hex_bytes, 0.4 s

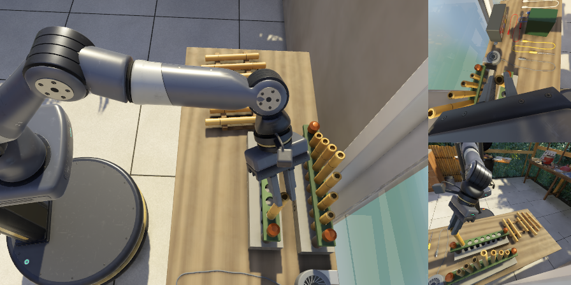R 159 639 201, 25 77 -59, -91 -1 -40, 20. Base. Camera 903, 3 89 45, 100 -3 0

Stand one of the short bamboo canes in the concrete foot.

6AE7F998F8047FF7F8FFF800800800
